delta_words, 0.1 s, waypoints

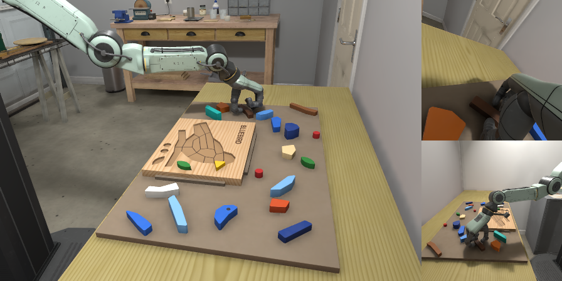R 118 490 1143, 3 100 2, 91 -4 42, 19, tips 22 30 129, 23 83 131, 8 53 90, -14 48 79. Base. Camera 509, -2 47 88, 100 4 0

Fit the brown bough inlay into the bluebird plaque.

R right 0 cw 1 close 2t500502500i500498500m500500499r500500499
